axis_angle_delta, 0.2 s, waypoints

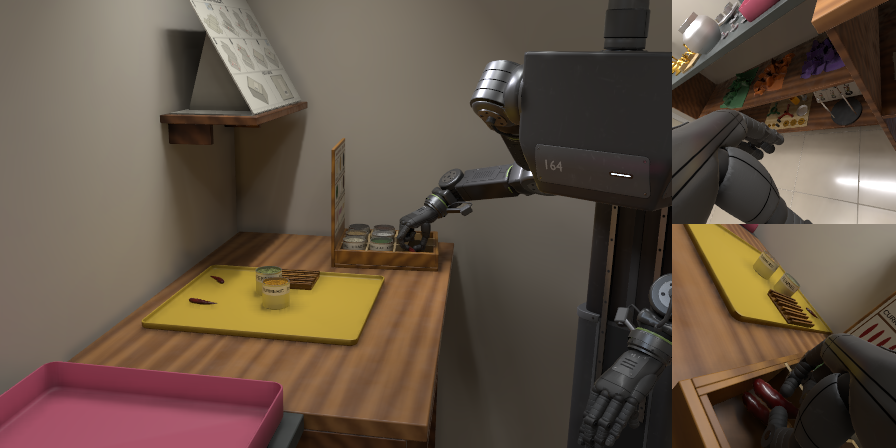R -88 -578 38, 22 -7 -97, 93 -29 23, 5, tips 15 26 90, 15 50 92, 5 37 55, -8 35 49, -18 34 44. L 267 149 4, 0 0 -100, -98 18 0, 81, tips 13 10 103, 18 -89 104, 3 -90 105, -11 -90 102, -24 -88 86. Base. Camera 1141 583 521, -63 -74 -24, -76 65 0

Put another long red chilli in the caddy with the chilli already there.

right position: 0.1 0.0 -1.6; rotation: -0.48 0.86 0.18 0.2; gripper: 0.0; thumb: 0.0 0.4 -0.1; index: 0.1 -0.4 -0.2; middle: 0.0 0.0 0.1; ring: 0.0 0.0 0.0; little: 0.0 0.0 0.0
left position: 0.0 0.0 0.0; rotation: 0.54 0.84 0.04 0.1
base: 0.0 0.0 0.0
